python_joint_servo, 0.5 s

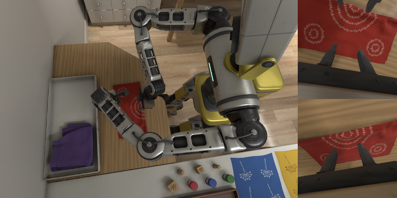R joints 82 14 -111 114 -124 76 103, 351 -1 866, 29 2 -96, -9 100 0, 52. L joints 78 6 -98 59 99 -85 -123, 460 16 867, -29 -3 -96, -10 100 0, 52. Torso joints 449. Base. Camera 397 251 1688, -11 -31 -94, -99 8 8
right.servo_j([1.439, 0.243, -1.938, 1.994, -2.160, 1.328, 1.806])
right.gripper.move(0.052)
left.servo_j([1.362, 0.112, -1.711, 1.029, 1.733, -1.483, -2.146])
left.gripper.move(0.052)
torso.move(0.449)
base.move(0.000, 0.000, 0.000)

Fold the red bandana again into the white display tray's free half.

right.servo_j([1.429, 0.232, -1.939, 1.984, -2.172, 1.331, 1.823])
left.servo_j([1.353, 0.092, -1.714, 1.003, 1.724, -1.481, -2.168])
